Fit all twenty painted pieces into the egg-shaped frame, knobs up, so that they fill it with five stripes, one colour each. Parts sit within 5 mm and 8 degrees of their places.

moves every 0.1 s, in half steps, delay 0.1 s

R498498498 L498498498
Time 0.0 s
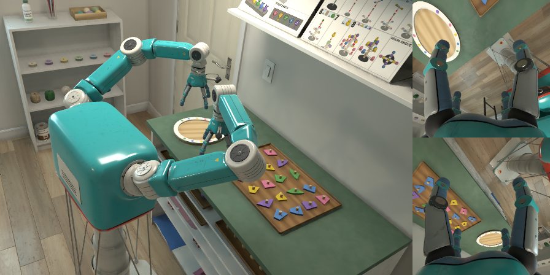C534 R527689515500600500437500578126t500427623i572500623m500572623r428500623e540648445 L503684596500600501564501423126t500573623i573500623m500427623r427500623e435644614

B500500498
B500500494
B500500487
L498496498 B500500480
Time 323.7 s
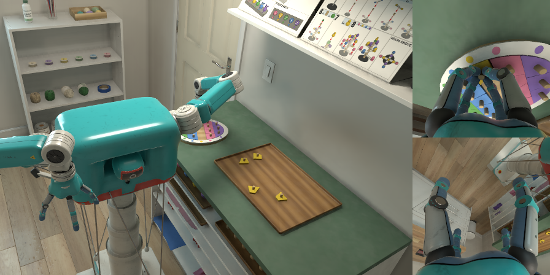C534 R420688427500600500587500549126t500427623i572500623m500572623r428500623e349648427 L511760676500600500592500540011t500512624i511500623m500487624r486500623e542674619

Lr499500500
Lm500499499r501500500
Li501500500
L500496500t500502499i503500500m500498499r499500500
L504484497m500498500
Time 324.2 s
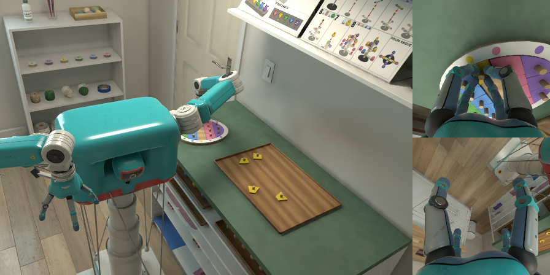C534 R420688427500600500587500549126t500427623i572500623m500572623r428500623e349648427 L511760676500600500592500540017t500515624i514500623m500485623r485500623e542674619

L508468490500498500500
L518460474500492500500t500501500
L530458456500486500500
L545464435500478500500
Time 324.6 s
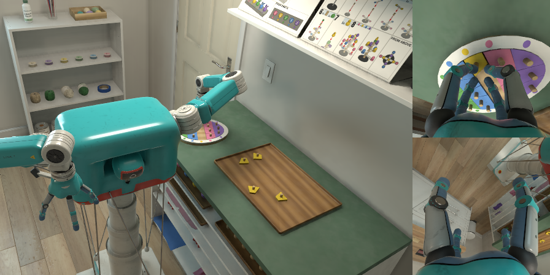C534 R420688427500600500587500549126t500427623i572500623m500572623r428500623e349648427 L514754672500600500590500543020t500517623i517500623m500483623r483500623e546672616

L558472418500470500500
L566484406500462500500
L569494402500456500500
L571498401500452498500e553488399
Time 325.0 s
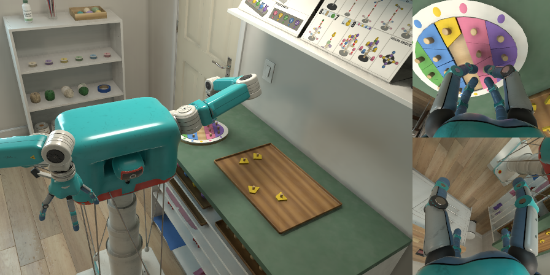C534 R420688427500600500587500549126t500427623i572500623m500572623r428500623e349648427 L526749654500600500577500564021t500517623i517500623m500483623r483500623e559667600

L571498401498450498500e546492394
L571498401498448500500
L571498399500448500500
L571498399500450498500
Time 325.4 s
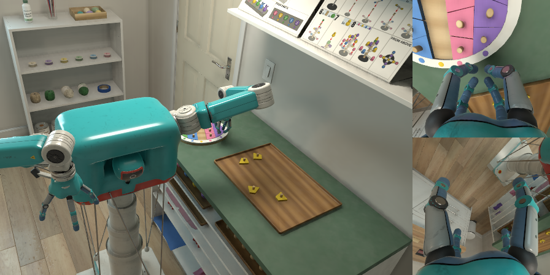C534 R420688427500600500587500549126t500427623i572500623m500572623r428500623e349648427 L542749633500600500548500588021t500517623i517500623m500483623r483500623e570664577

L571500401498452498500
L571502401498454500500
L570504404500456500500
L560510416500464498500
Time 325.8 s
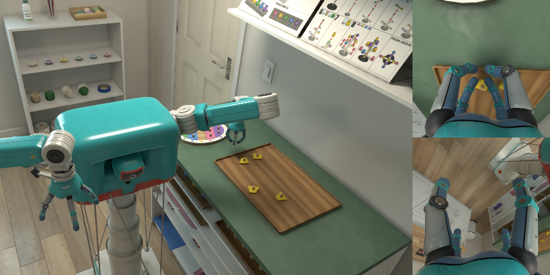C534 R420688427500600500587500549126t500427623i572500623m500572623r428500623e349648427 L558749611500600500515500599021t500517623i517500623m500483623r483500623e571662551

L549518432500474498500
L536522453498484500500
L525522471498492500500
L512518486
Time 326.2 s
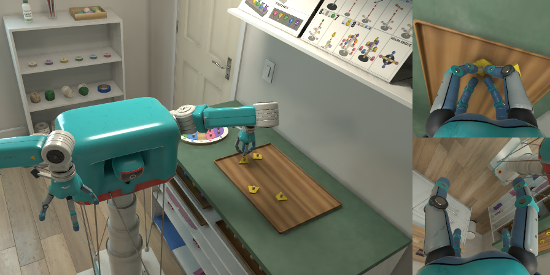C534 R420688427500600500587500549126t500427623i572500623m500572623r428500623e349648427 L568753598500600500498500600021t500517623i517500623m500483623r483500623e569662536

L505512493
hold
L500500502
hold
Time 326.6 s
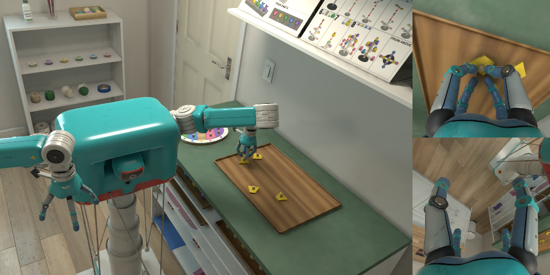C534 R420688427500600500587500549126t500427623i572500623m500572623r428500623e349648427 L569756596500600500497500600021t500517623i517500623m500483623r483500623e569663535

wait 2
L496506503
L497514505
L497520505502498500500
L498522502t500496500i496500500m500504500r505500500
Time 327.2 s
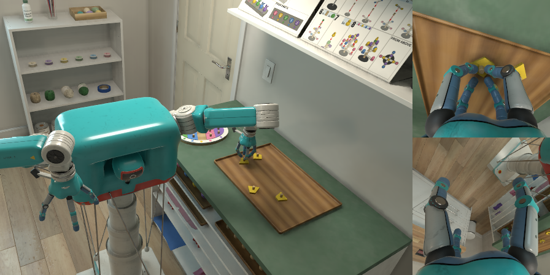C534 R420689427500600500587500549126t500427623i572500623m500572623r428500623e349648427 L569758597500600500497500600021t500517623i517500623m500483623r483500623e569664536

L498514500500500500500m500505500
L500506500t500495500i495500500r505500500
Lt500495500i495500500m500505500r506500500
Lt500495500i495500500m500505500r506500500
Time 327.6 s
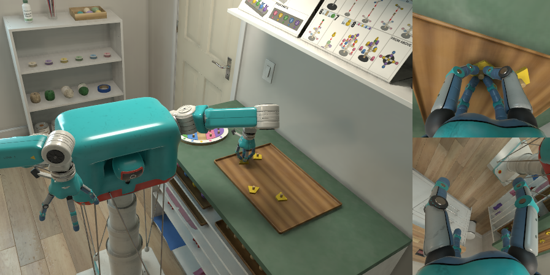C534 R420688427500600500587500549126t500427623i572500623m500572623r428500623e349648427 L569761597500600500497500600013t500513623i514500623m500486623r487500624e570666538

Lt500495500i495500500m500505500r506500500
Lt500498499i496500498m500504498r505500497
Lt500493495i489500493m500511493r512500492
Lt500489492i483500488m500517488r518500487
Lt500488493i482500489m500518489r519500488
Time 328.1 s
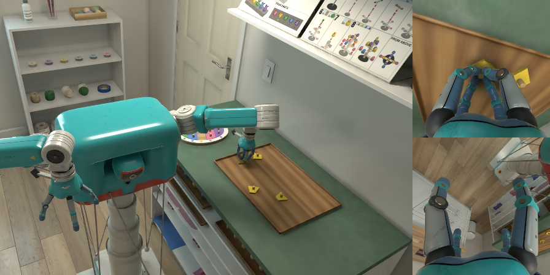C534 R420688427500600500587500549126t500427623i572500623m500572623r428500623e349648427 L569761597500600500497500600008t500510623i511500623m500489624r490500624e570666538

L498492502m500517490r518500489
L498486502i483500490
L496476503
L491464506500502500500
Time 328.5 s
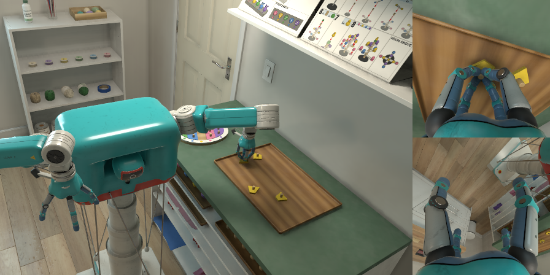C534 R420688427500600500587500549126t500427623i572500623m500572623r428500623e349648427 L568760597500600500497500600007t500509623i510500622m500490622r490500623e570665537

L479452516500512500500
L461446530500526500500
L443452545500542500500
L433464553498556502500
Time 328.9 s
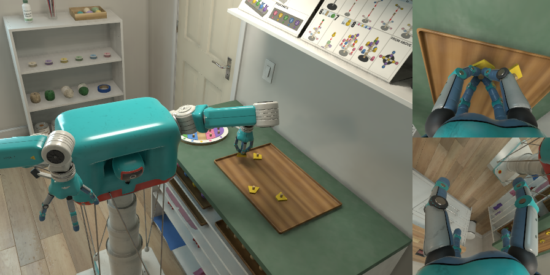C534 R420689427500600500587500549126t500427623i572500623m500572623r428500623e349648427 L564751600500600500506500600006t500509623i510500622m500490622r490500623e569661537

L429478556498564502500
L431488555500570500500
L432494551500572500500
L434498551500572502500
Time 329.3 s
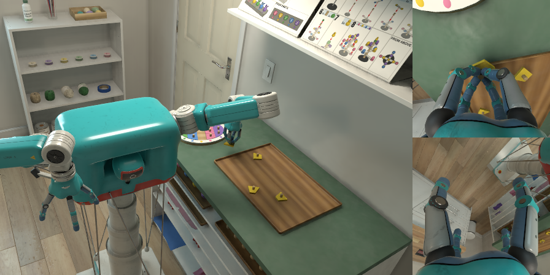C534 R420688427500600500587500549126t500427623i572500623m500572623r428500623e349648427 L549746612500600500550500587006t500509623i510500622m500490622r490500623e570659551

L434498551500570502500
L434498551500570502500
L431502553500572502500
L429508556500570502500
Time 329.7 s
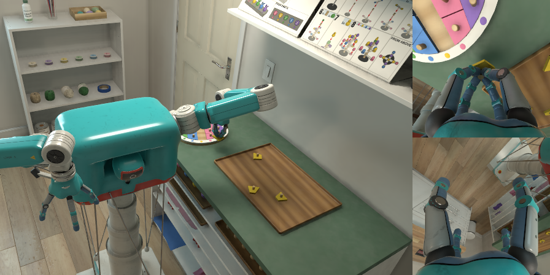C534 R420688427500600500587500549126t500427623i572500623m500572623r428500623e349648427 L535746622500600500586500551006t500509623i510500622m500490622r490500623e570660567

L433516553500560500500
L440524548500548500500
L454530535500532500500
L469530522500516502500
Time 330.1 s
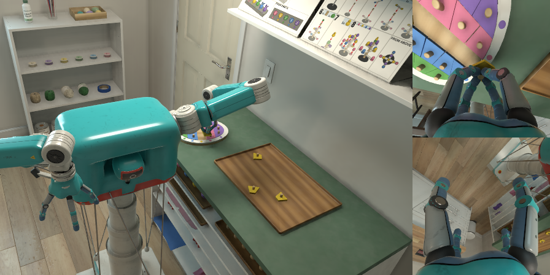C534 R420688427500600500587500549126t500427623i572500623m500572623r428500623e349648427 L522749632500600500599500512006t500509623i510500622m500490622r490500623e566663587

L486522511500506502500
L495514505500502500500
L498506502
hold
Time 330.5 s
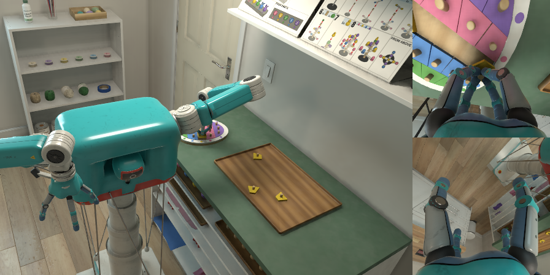C534 R420688427500600500587500549126t500427623i572500623m500572623r428500623e349648427 L516755636500600500600500501006t500509623i510500622m500490622r490500623e563665594

L500500500
hold
L500498500
hold
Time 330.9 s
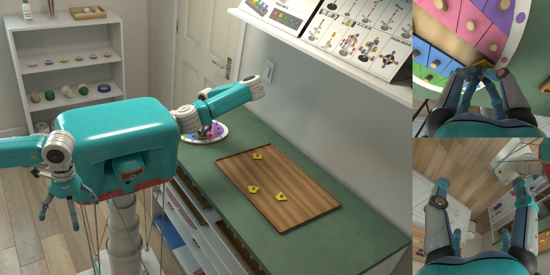C534 R420688427500600500587500549126t500427623i572500623m500572623r428500623e349648427 L516756636500600500600500501006t500509623i510500622m500490622r490500623e562665594

hold
L501502504
L503508504500502500500
L503512504
L500512502
L500510498
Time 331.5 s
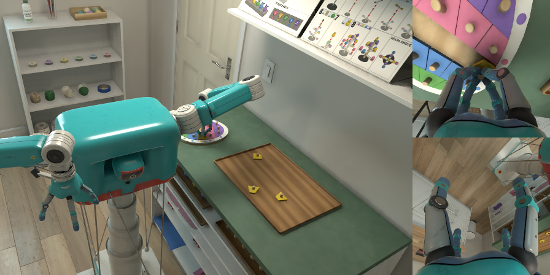C534 R420688427500600500587500549126t500427623i572500623m500572623r428500623e349648427 L517757637500600500600500500006t500509623i510500622m500490622r490500623e562666595

L499506496
L499502496
hold
L502500498
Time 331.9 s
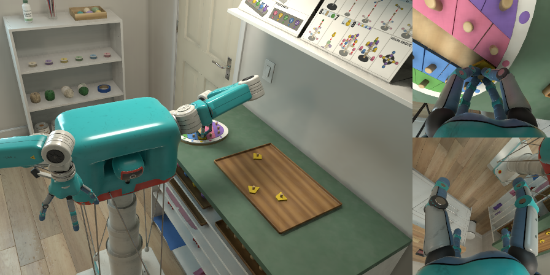C534 R420688427500600500587500549126t500427623i572500623m500572623r428500623e349648427 L516759636500600500600500500006t500509623i510500622m500490622r490500623e562666596

L500502500
hold
hold
L500498500
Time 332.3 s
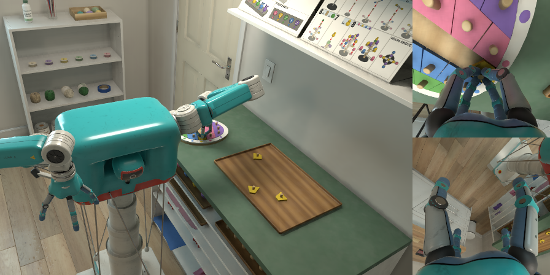C534 R420688427500600500587500549126t500427623i572500623m500572623r428500623e349648427 L516760636500600500600500500006t500509623i510500622m500490622r490500623e562666596

hold
Lt500491495i487500493m500513493r513500493
Lt500497498i495500498m500504498r505500498
Lt500501500i501500500m500499500r499500500
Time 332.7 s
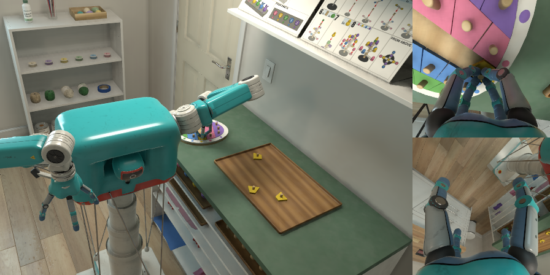C534 R420688427500600500587500549126t500427623i572500623m500572623r428500623e349648427 L516760636500600500600500500007t500509623i510500622m500490623r490500623e562666596

Lt500502500i502500500m500498500r498500500
Lt500503500i503500500m500497500r497500500
hold
Lt500502500
Lt500502500r498500500
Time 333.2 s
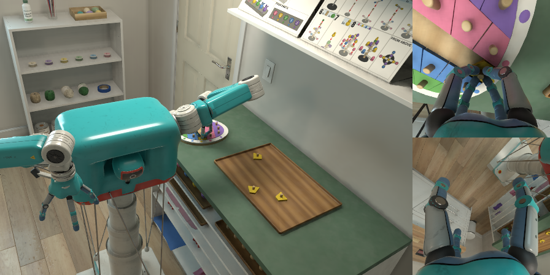C534 R420688427500600500587500549126t500427623i572500623m500572623r428500623e349648427 L516760636500600500600500500013t500513623i513500623m500486623r487500623e562666596

L500496500t500504500i503500500m500497500r496500500
L503482495
L510468490500498500500i503500500
L524460475500494500500
L537458457500490500500
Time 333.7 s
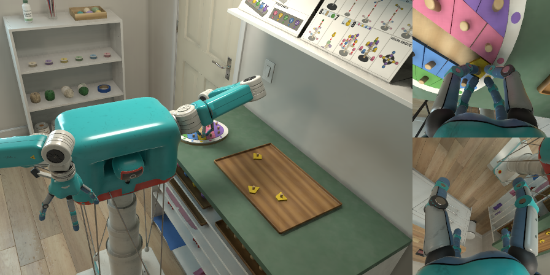C534 R420688427500600500587500549126t500427623i572500623m500572623r428500623e349648427 L518757635500600500600500500020t500517623i516500623m500484623r484500623e563665593

L555464437500484500500
L569474422500478500500e529480383
L579484410500474500500e520480368
L584494405500470498500e506480369
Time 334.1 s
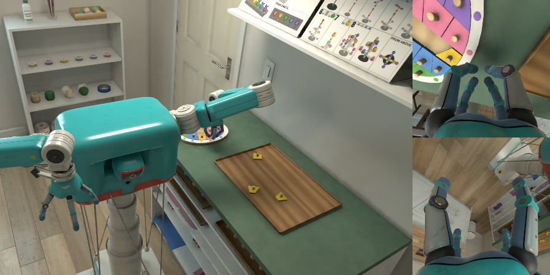C534 R420688427500600500587500549126t500427623i572500623m500572623r428500623e349648427 L531749620500600500599500514021t500517623i517500623m500483623r483500623e569661573

L586498403500466498500
L584498403500464498500
L584498403500462498500
L586498405500462498500
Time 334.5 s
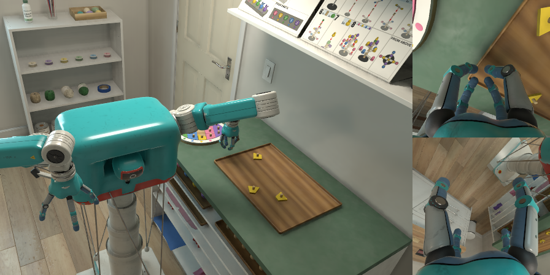C534 R420688427500600500587500549126t500427623i572500623m500572623r428500623e349648427 L550749599500600500592500538021t500517623i517500623m500483623r483500623e568656544

L586498405498462500500
L586500405498460500500
L586500405500460498500
L588498402500462498500
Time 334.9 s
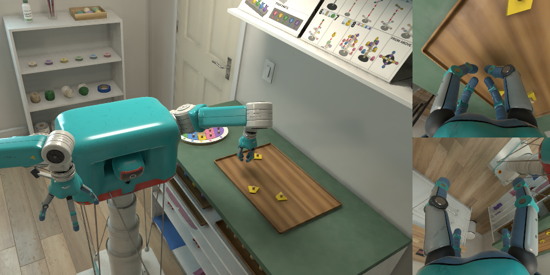C534 R420688427500600500587500549126t500427623i572500623m500572623r428500623e349648427 L569749578500600500578500562021t500517623i517500623m500483623r483500623e559655521

L586498403500464498500
L584498405498464498500
L586500405498466498500
L585504407498470498500
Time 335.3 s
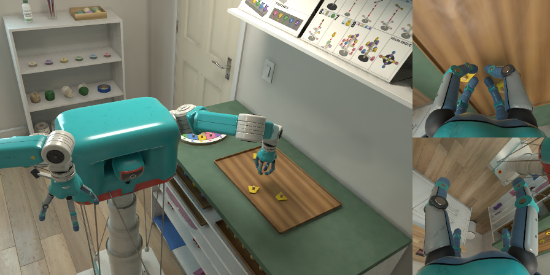C534 R420688427500600500587500549126t500427623i572500623m500572623r428500623e349648427 L587749557500600500559500581021t500517623i517500623m500483623r483500623e551659507

L572512418498476498500
L559518432500482500500
L542520454500488500500
L529520468498492498500
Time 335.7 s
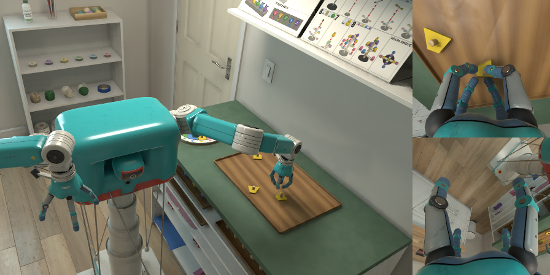C534 R420689427500600500587500549126t500427623i572500623m500572623r428500623e349648427 L602752540499600501546500589021t500517623i517500623m500483623r483500624e549667501

L515516483
L507512495
L502506500
hold
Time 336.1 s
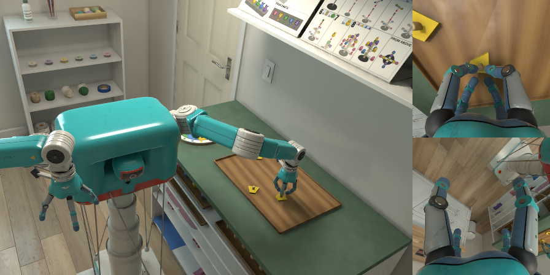C534 R420689427500600500587500549126t500427623i572500623m500572623r428500623e349648427 L605756537500600500544500590021t500517623i517500623m500483623r483500624e550672501

L498498502
hold
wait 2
L496504503
L495512505
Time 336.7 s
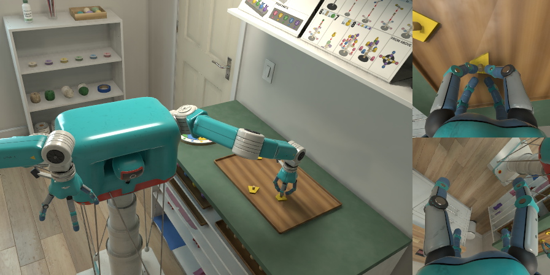C534 R420689427500600500587500549126t500427623i572500623m500572623r428500623e349648427 L605756537500600500544500590021t500517623i517500623m500483623r483500624e550672501

L497518505
L499520504t500497500i496500500m500504500r505500499
L500514502t500496500i495500500m500505500r506500499
L500506500t500496500r506500500
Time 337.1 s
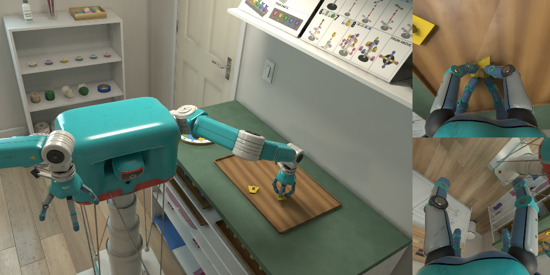C534 R420689427500600500587500549126t500427623i572500623m500572623r428500623e349648427 L605760538500600500544500590020t500517623i517500623m500483623r484500623e551674501

Lt500496500i495500500m500505500r505500500
Lt500496500i495500500m500505500r505500500
Lt500496500i495500500m500505500r505500500
Lt500499500i498500499m500502499r502500499
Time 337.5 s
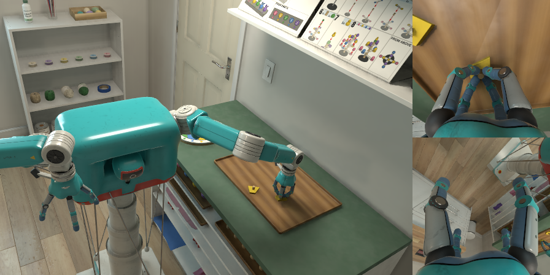C534 R420689427500600500587500549126t500427623i572500623m500572623r428500623e349648427 L605761538500600500544500590010t500512623i512500624m500488624r489500624e551675501

Lt500496497i491500495m500508495r508500495
Lt500491495i485500491m500515491r515500491
Lt500488493i481500488m500519488r519500488
L498492502
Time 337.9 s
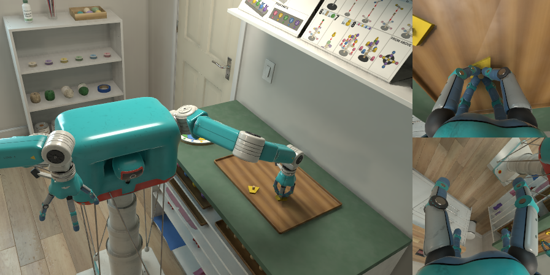C534 R420689427500600500587500549126t500427623i572500623m500572623r428500623e349648427 L605761538500600500544500590007t500510622i511500623m500490623r490500623e551675501

L498486502
L497474505m500517490
L494464509
L482452526
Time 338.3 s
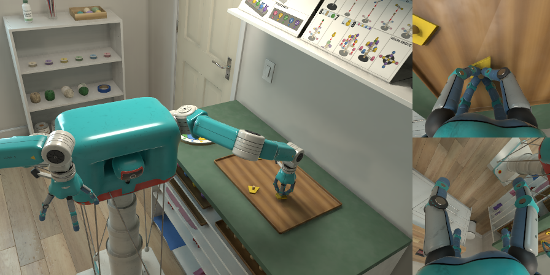C534 R420689427500600500587500549126t500427623i572500623m500572623r428500623e349648427 L604757538500600500544500590007t500510622i510500623m500490623r491500623e551673501

L471448542500502500500e494454509
L455452565500504500500e499450518
L440462584500504502500e504456522
L431476600502506502500e514464532
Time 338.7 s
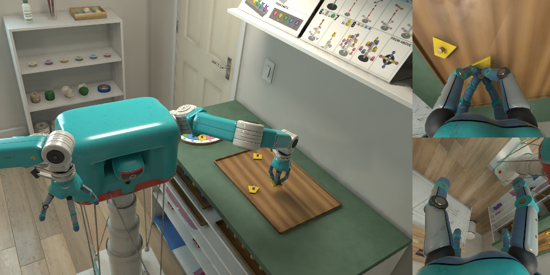C534 R420689427500600500587500549126t500427623i572500623m500572623r428500623e349648427 L597748549500600500545500589007t500510622i510500623m500490623r491500623e550664503

L428490605502506500500
L426496605500506500500
L426496607500508502500
L424498608500508502500
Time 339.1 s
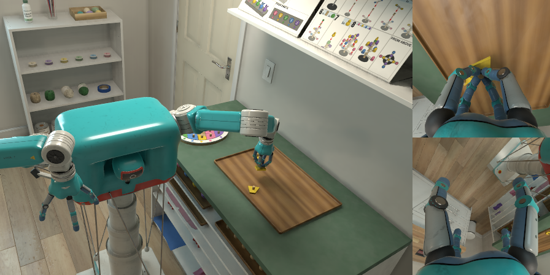C534 R420689427500600500587500549126t500427623i572500623m500572623r428500623e349648427 L581746571500600500549500587007t500510622i510500623m500490623r491500623e554657512

L424498608500508500500
L424496606502510500500
L426496605502510502500
L426498607500510502500
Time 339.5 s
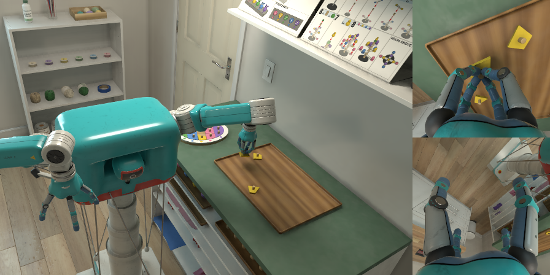C534 R420688427500600500587500549126t500427623i572500623m500572623r428500623e349648427 L565746594501600500555500584007t500510622i510500623m500490623r491500623e563655529

L424498608500508502500
L424498608500508500500
L424496608500510500500
L426496607500510500500
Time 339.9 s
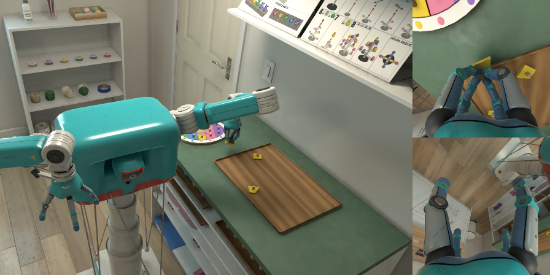C534 R420688427500600500587500549126t500427623i572500623m500572623r428500623e349648427 L548746616500600499560500580007t500510622i510500623m500490623r491500623e570657553

L426498605502508500500
L424498606502508500500
L426498605500508502500
L426502607500506502500
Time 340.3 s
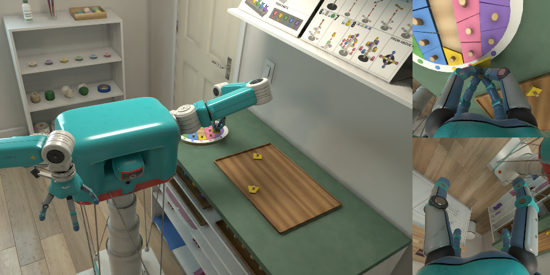C534 R420688427500600500587500549126t500427623i572500623m500572623r428500623e349648427 L532746639500600500565500576007t500510622i510500623m500490623r491500623e567661580

L429506602502504500500
L437514589502504500500
L450524572500504500500
L466528549
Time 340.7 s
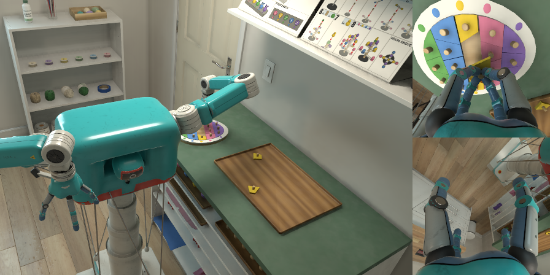C534 R420688427500600500587500549126t500427623i572500623m500572623r428500623e349648427 L517749660500600500568500574007t500510622i510500623m500490623r491500623e558667602

L479528530
L491522516
L497514507
L498506502502500500500
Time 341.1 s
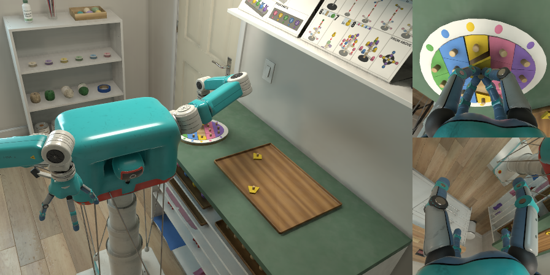C534 R420688427500600500587500549126t500427623i572500623m500572623r428500623e349648427 L513754665500600499568501573007t500510622i510500623m500490623r491500623e551671611

L500502500
hold
hold
hold
L498504500500496500500
